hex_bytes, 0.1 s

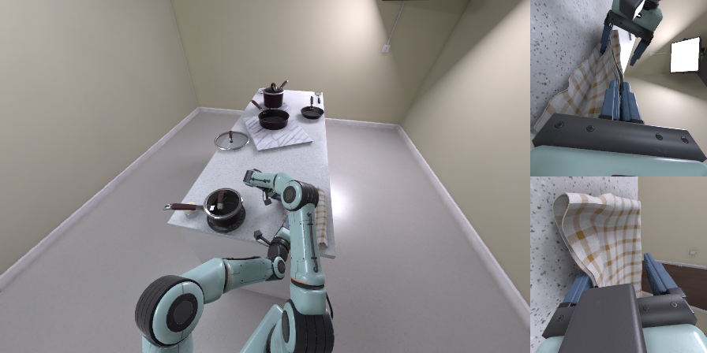R 131 669 561, 85 53 0, 53 -85 1, 80. L 97 633 399, 33 24 91, 36 -93 11, 7. Camera 1623, 0 69 72, 100 0 0

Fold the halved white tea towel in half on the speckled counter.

8277FF8008008008002727F87F17F8800800800FFF
